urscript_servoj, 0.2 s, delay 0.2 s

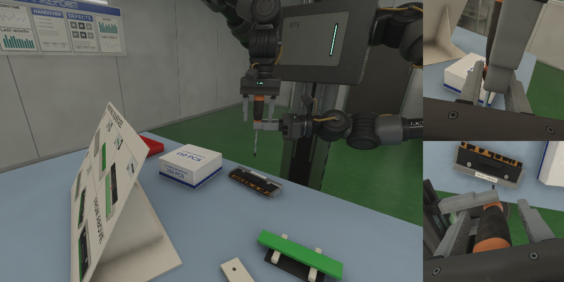R joints 111 3 -115 112 -60 11 -4, 435 -41 219, 0 0 -100, 36 -93 0, 62. L joints 47 35 -95 118 17 -10 45, 434 -39 198, 36 -93 -6, -93 -36 0, 26. Torso joints 800. Base. Camera 1035 232 392, -75 -56 -36, -60 80 0
servoj([1.9393, 0.0591, -2.0102, 1.9526, -1.0521, 0.1954, -0.0782]) # right
rq_move(111) # right
servoj([0.8249, 0.6181, -1.6587, 2.0559, 0.2906, -0.1688, 0.7907]) # left
rq_move(194) # left
set_torso([0.800])
set_base([0.000, 0.000, 0.0000])

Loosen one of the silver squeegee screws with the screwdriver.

servoj([1.9469, 0.0552, -2.0230, 1.9528, -1.0370, 0.1981, -0.0759]) # right
rq_move(204) # right
servoj([0.8233, 0.6177, -1.6589, 2.0537, 0.2919, -0.1662, 0.7892]) # left
rq_move(255) # left
set_base([0.000, 0.000, 0.0002])
